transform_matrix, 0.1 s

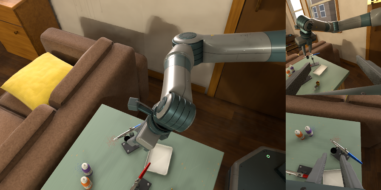R 690 -363 178, 27 -40 -88, -83 -56 0, 37. L 536 36 312, -16 -95 -28, -99 17 -2, 128. Camera 798 -36 841, -25 -55 -80, -88 47 -5
right matrix: 0.493 -0.828 0.267 0.690 -0.725 -0.561 -0.400 -0.363 0.481 0.004 -0.877 0.178; gripper: 0.037
left matrix: -0.063 -0.986 -0.157 0.536 -0.274 0.168 -0.947 0.036 0.960 -0.017 -0.281 0.312; gripper: 0.128

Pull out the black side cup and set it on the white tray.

right matrix: 0.493 -0.828 0.267 0.699 -0.725 -0.561 -0.400 -0.377 0.481 0.003 -0.877 0.149
left matrix: -0.064 -0.986 -0.156 0.536 -0.274 0.168 -0.947 0.036 0.960 -0.018 -0.281 0.312
